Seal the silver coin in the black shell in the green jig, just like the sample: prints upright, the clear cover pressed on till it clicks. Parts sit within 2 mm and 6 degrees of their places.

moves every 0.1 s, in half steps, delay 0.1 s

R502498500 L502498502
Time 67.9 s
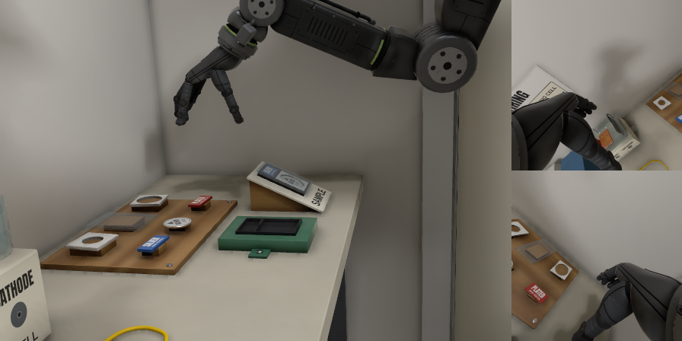C514 R480535482500600500403500524080t513490603i518589604m503590605r489590602l476588586e573516481 L460484374500600500597500476081t513510603i518411604m503410605r489410602l476412586e518440301

hold
Ri501500500r500491501l500498501
Rm501500500r500464495l502480506 L504498500
Ri502500500m502500500r502446473l505455497
Rr502455456l506448474
Rl504465460
hold
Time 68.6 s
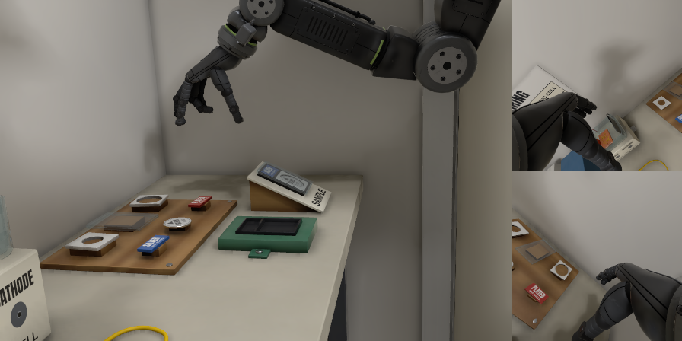C514 R480535482500600500403500524080t513490603i520589604m505590605r491534570l481537575e573516481 L460484374500600500597500476081t513510603i518411604m503410605r489410602l476412586e518440301

Rl500499486
R502500502i500499500r500500495l500501495
R496502498t500506501i500491501m500494500
R488506492t500511501i500486501m500488500e488494506
R468512480500496502500t500511501i500487501m500488500e472488512
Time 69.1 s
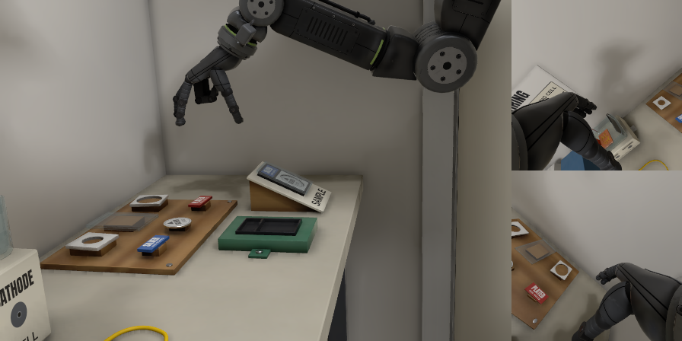C514 R480536482500600500403500524080t513490604i520586605m505589605r491533556l482533551e573516481 L460484374500600500597500476081t513510603i518411604m503410605r489410602l476412586e518440301

R446518469500494502500t500511500i500495500m500489500e454480511
R425528455500490502500t500505500i500497500m500495500e436472507
R409538445500488502500t500502500i500500499m500499500e420462503
R409550445500486504500t500511500i500493500m500495500r500501499l501500499e420458505
R423560453500488504500t500501500i501500500m500499500r500501500l501500500e430460499
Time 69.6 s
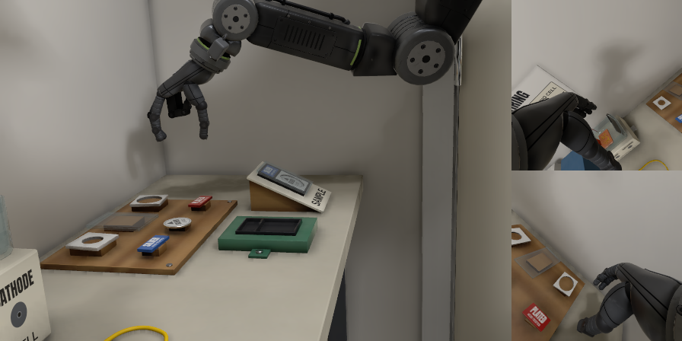C514 R465542473500600500402500518058t513504604i520574605m505575605r491533555l482533550e559510482 L460484374500600500597500476081t513510603i518411604m503410605r489410602l476412586e518440301

R446564469500490504500t500509500i500496501m500495500r500500499l500500499e450472489
R470562484t500496500i500502500m500501500r500500501l500500501e470486484 L504498502
R488552492t500497500
R498540498
R502524500
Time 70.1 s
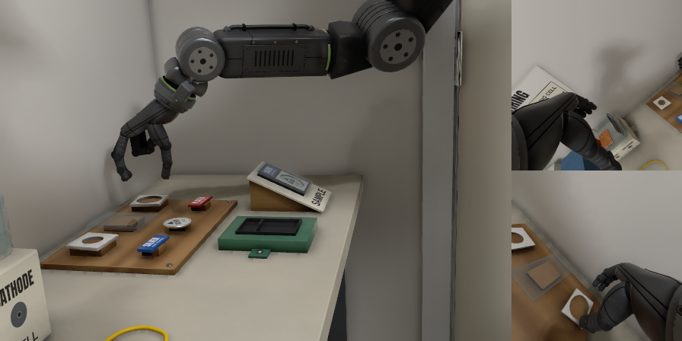C514 R455555467499600501401499513053t513507605i520572605m505573605r491534556l482533550e553507480 L460484374500600500597500476081t513510603i518411604m503410605r489410602l476412586e518440301

hold
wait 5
R504498502
hold
hold
hold
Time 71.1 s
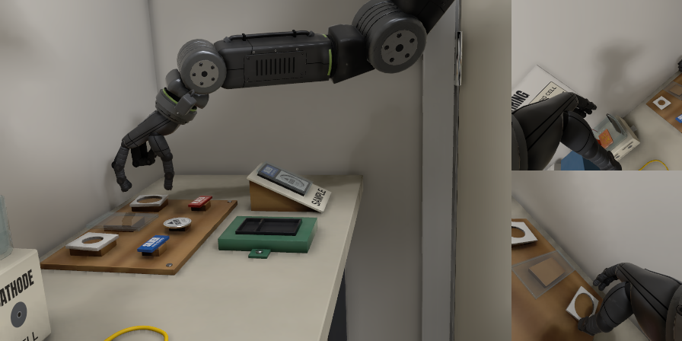C514 R455557467498600501401498513055t513506605i520573605m505573605r491534556l482533550e553507480 L460484374500600500597500476081t513510603i518411604m503410605r489410602l476412586e518440301

R504504502
R504512502
R504518500498500500500
R502522500
R502520500
R502516502
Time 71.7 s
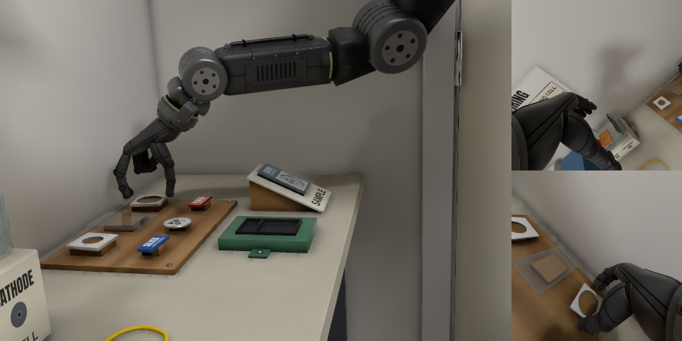C514 R455561467498600500401498513055t513506605i520573605m505573605r491534556l482533550e553507479 L460484374500600500597500476081t513510603i518411604m503410605r489410602l476412586e518440301

R504512502
hold
R502504500
R502500500
hold
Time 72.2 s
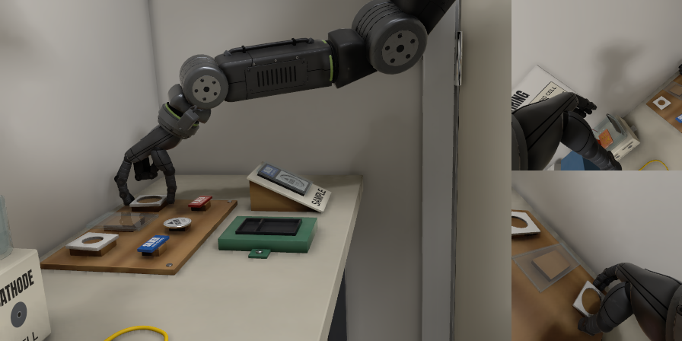C514 R455563467498600500401498513055t513506605i520573605m505573605r491534556l482533550e553507478 L460484374500600500597500476081t513510603i518411604m503410605r489410602l476412586e518440301

hold
Rt500505500i500495500m500495500
hold
Ri500495500m500495500
Rt500504500i500495500m500495500
Rt500499500i500495500m500495500
Rt500501500i500499500m500499500
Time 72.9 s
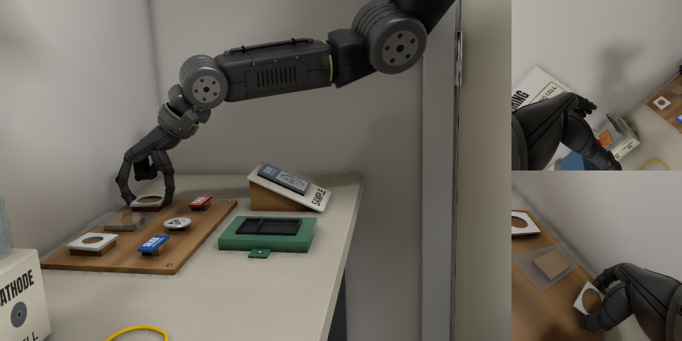C514 R455563467498600500401498513046t513509605i520568605m505568605r491534556l482533550e553507478 L460484374500600500597500476081t513510603i518411604m503410605r489410602l476412586e518440301

Rt500507499i500499499m500499499r500500498l500500499
Rt500509499m500499499l500500498
Ri500497499m500497499r500500497
Ri499495500m500495499l501500498
Rr500500498l501500498
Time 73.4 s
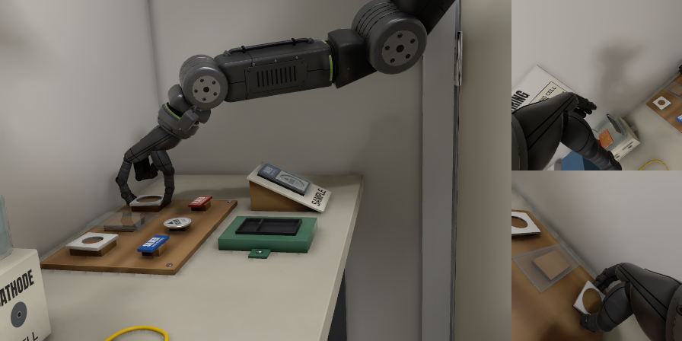C514 R455563467498600500401498513044t513511604i520568605m505568605r492534554l482533549e553507478 L460484374500600500597500476081t513510603i518411604m503410605r489410602l476412586e518440301

Rt501507500r500500498
Ri500496500m500496500r500500498l500500498
hold
R502494502i500497500m500497500r500501498l500500498
R502484502
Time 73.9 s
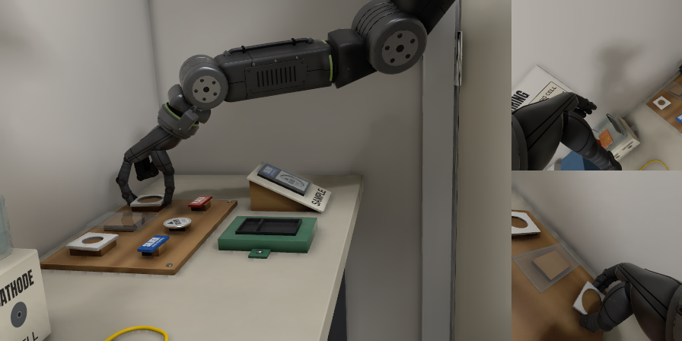C514 R455563467498600500401498513044t513510605i520567605m505567605r492534551l482533546e553507478 L460484374500600500597500476081t513510603i518411604m503410605r489410602l476412586e518440301

R510472496
R522460486
R542460471500502500500e532514518
R567468455500504500500e546520521
R587480439500506500500e558528513
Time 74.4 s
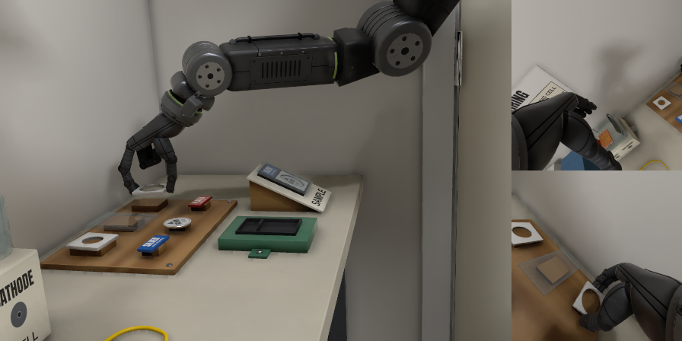C514 R458557465498600500401498513044t513510605i520567605m505567606r492535550l482533545e556509480 L460484374500600500597500476081t513510603i518411604m503410605r489410602l476412586e518440301

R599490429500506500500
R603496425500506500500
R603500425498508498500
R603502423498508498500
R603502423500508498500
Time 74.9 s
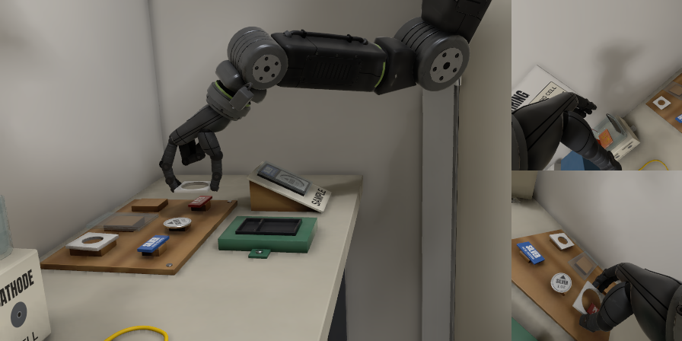C514 R478554450497600500402497518044t513510605i520567605m505567606r492535550l482533545e570516480 L460484374500600500597500476081t513510603i518411604m503410605r489410602l476412586e518440301

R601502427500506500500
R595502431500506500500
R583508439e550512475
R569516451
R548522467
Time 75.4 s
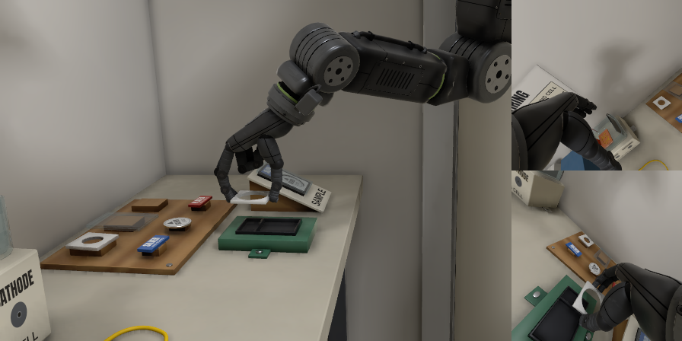C514 R499555435497600500403497523044t513510605i520567605m505567606r492535550l482533545e585521473 L460484374500600500597500476081t513510603i518411604m503410605r489410602l476412586e518440301

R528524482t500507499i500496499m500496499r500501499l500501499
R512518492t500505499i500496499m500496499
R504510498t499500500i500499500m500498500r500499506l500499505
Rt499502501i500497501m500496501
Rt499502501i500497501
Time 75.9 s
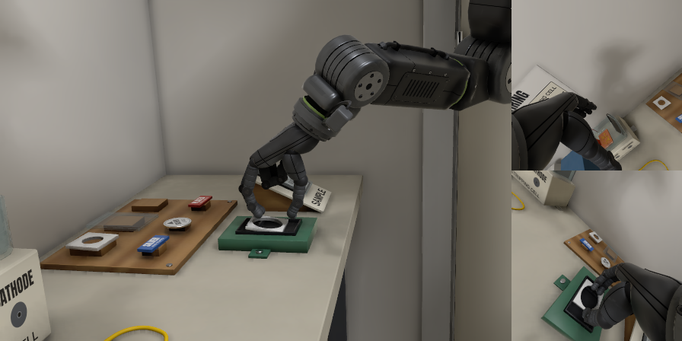C514 R505559430498600500403498523031t513518604i520562605m505562605r492534552l482533547e589522471 L460484374500600500597500476081t513510603i518411604m503410605r489410602l476412586e518440301

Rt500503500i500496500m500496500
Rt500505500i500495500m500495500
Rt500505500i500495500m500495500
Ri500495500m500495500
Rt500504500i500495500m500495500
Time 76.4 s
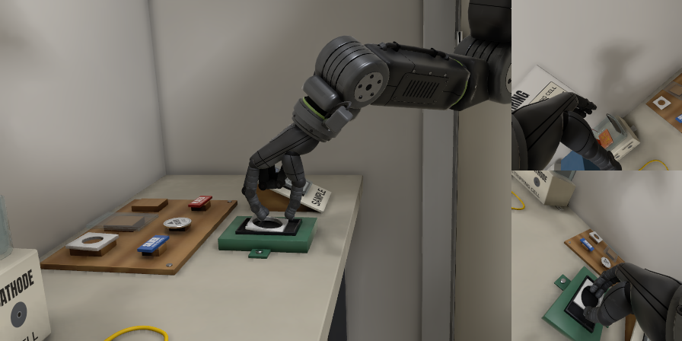C514 R505559430498600500403498523019t513524605i520555605m505555605r492534555l482532550e589522471 L460484374500600500597500476081t513510603i518411604m503410605r489410602l476412586e518440301

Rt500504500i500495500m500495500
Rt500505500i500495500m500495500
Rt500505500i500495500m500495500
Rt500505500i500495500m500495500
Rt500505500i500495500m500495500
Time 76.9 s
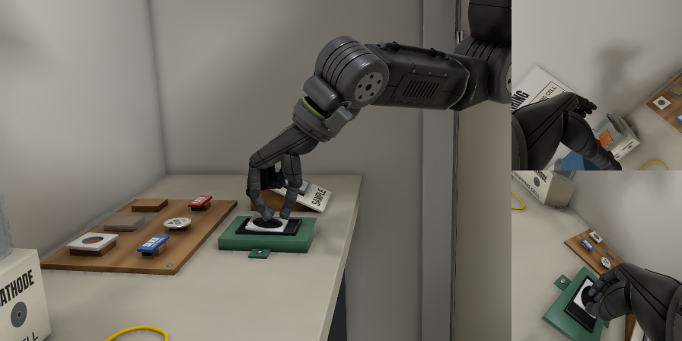C514 R505559430498600500403498523007t513529605i520549605m505548605r492534555l482532550e589522471 L460484374500600500597500476081t513510603i518411604m503410605r489410602l476412586e518440301

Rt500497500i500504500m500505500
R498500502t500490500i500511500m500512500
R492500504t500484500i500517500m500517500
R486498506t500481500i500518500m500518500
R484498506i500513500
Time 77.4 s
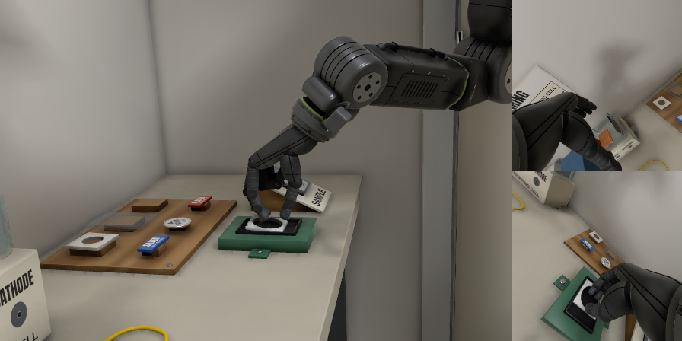C514 R504559430498600500403498523024t513521605i520558606m505558606r492534555l482532550e588521471 L460484374500600500597500476081t513510603i518411604m503410605r489410602l476412586e518440301

R486502506
R488506504
R492508504
R496508502
R500506502
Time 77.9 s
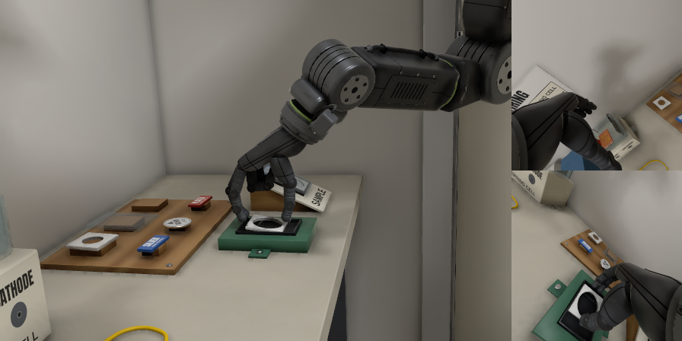C514 R500560431498600500403498523045t513510605i520568606m505568605r492534555l482532550e586521470 L460484374500600500597500476081t513510603i518411604m503410605r489410602l476412586e518440301

R502504502
hold
hold
hold
R506498500
R510498500
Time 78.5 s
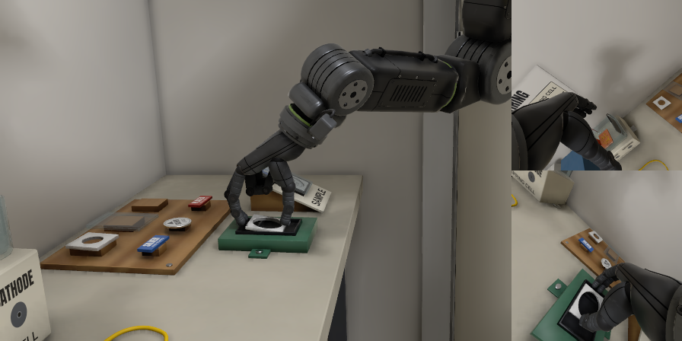C514 R500561431498600500403498523045t513510605i520568606m505568605r492534555l482532550e586521470 L460484374500600500597500476081t513510603i518411604m503410605r489410602l476412586e518440301

R514498498
R516500498
R516500498
R516500498
R514498498
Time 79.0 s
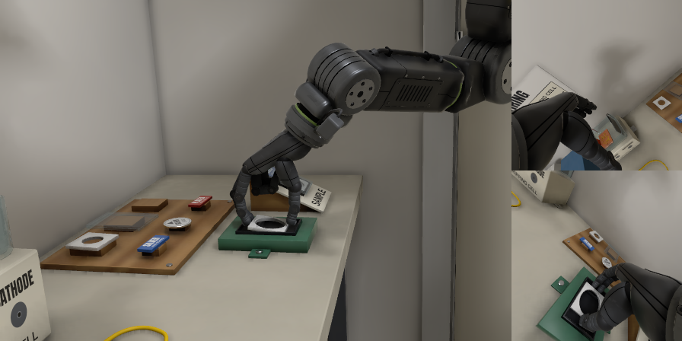C514 R503561430498600500403498523045t513510605i520568606m505568605r492534555l482532550e588522470 L460484374500600500597500476081t513510603i518411604m503410605r489410602l476412586e518440301

R512498498
R510500498
R508500500
R506500500
R506498500
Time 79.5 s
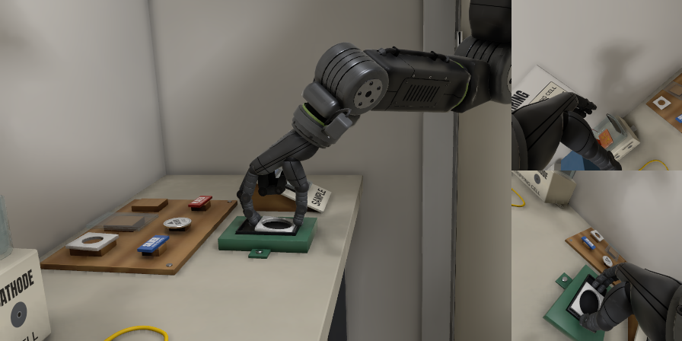C514 R505561430498600500403498523045t513511605i520568606m505568605r492534555l482532550e589522470 L460484374500600500597500476081t513510603i518411604m503410605r489410602l476412586e518440301

hold
hold
R502500502
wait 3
R500498502
R498498502
R498498502
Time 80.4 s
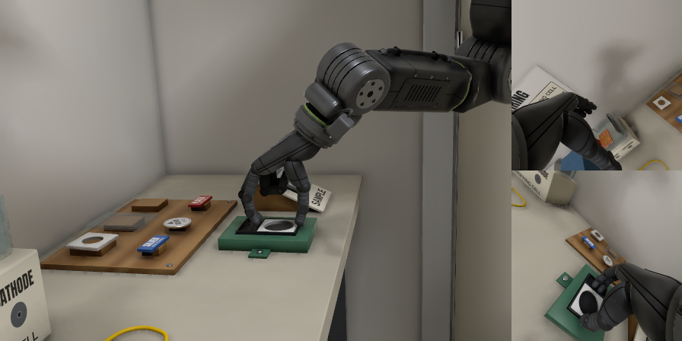C514 R505561430498600500403498523045t513510605i520568606m505568605r492534555l482532550e590522470 L460484374500600500597500476081t513510603i518411604m503410605r489410602l476412586e518440301

hold
hold
hold
R500486502
R496474504500498500500
R474464508500488500500
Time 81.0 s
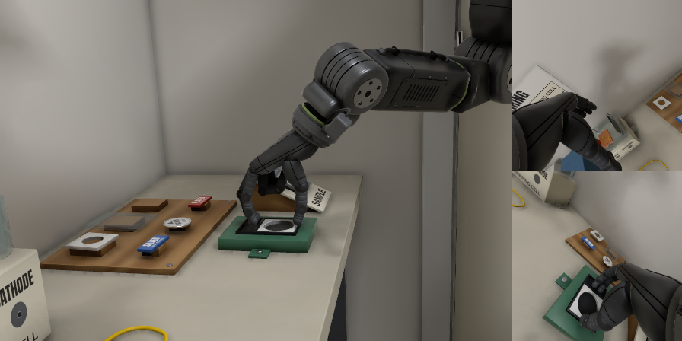C514 R504560430498600500403498523045t513510605i520568606m505568605r492534555l482532550e589522470 L460484374500600500597500476081t513510603i518411604m503410605r489410602l476412586e518440301

R450462513500476500500
R430468519500464500500
R422478523500458500500
R420488525500454500500e421470551
R420492523500454500500
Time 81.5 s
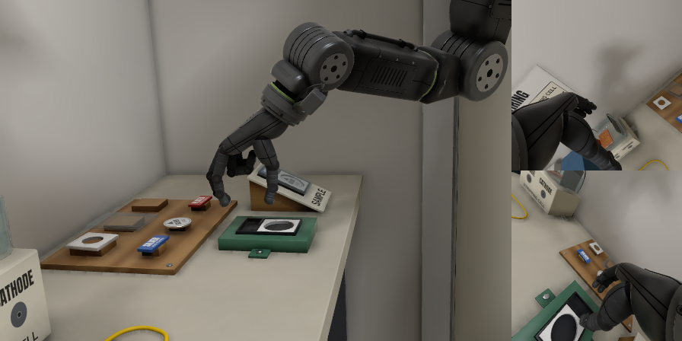C514 R492554433498600500400498501045t513510605i520568606m505568605r492534555l482532550e576518477 L460484374500600500597500476081t513510603i518411604m503410605r489410602l476412586e518440301

R420496523500454500500
R420500523498456500500
R428508523498464500500
R440514519498474502500
R464520514500486502500
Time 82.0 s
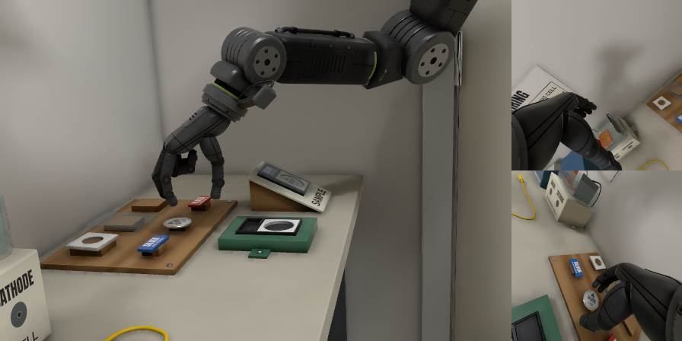C514 R474555438499600500405499470045t513510605i520568606m505568605r492534555l482532550e560510483 L460484374500600500597500476081t513510603i518411604m503410605r489410602l476412586e518440301

R484520508
R498514504
hold
hold
hold
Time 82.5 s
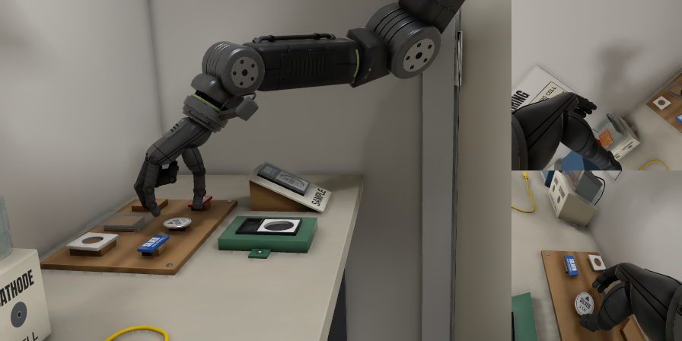C514 R471558439499600500406499466045t513510605i520568606m505568605r492534555l482532550e559510483 L460484374500600500597500476081t513510603i518411604m503410605r489410602l476412586e518440301

R502508500498500500500
R502518500
R502524500
R502524500
R502518500
